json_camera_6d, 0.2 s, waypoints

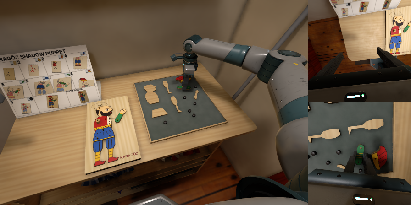R 179 -98 848, 0 66 75, 7 -75 66, 26. L -524 2 404, 0 66 75, 96 -21 18, 128. Base. Head -16 49. Camera 602, 0 -66 -75
{"right": {"position": [0.179, -0.098, 0.848], "rotation": [-0.998, -0.053, 0.047, 0.070, -0.752, 0.655], "gripper": 0.026}, "left": {"position": [-0.524, 0.002, 0.404], "rotation": [-0.276, -0.723, 0.634, 0.961, -0.206, 0.183], "gripper": 0.128}, "base": [0.000, 0.000, 0.000], "head": [-0.279, 0.849]}

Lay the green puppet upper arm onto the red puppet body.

{"right": {"position": [0.180, -0.103, 0.842], "rotation": [-0.997, -0.053, 0.046, 0.071, -0.753, 0.655], "gripper": 0.000}, "left": {"position": [-0.524, 0.002, 0.404], "rotation": [-0.276, -0.723, 0.633, 0.961, -0.207, 0.182], "gripper": 0.128}, "base": [0.000, 0.000, 0.000], "head": [-0.279, 0.849]}
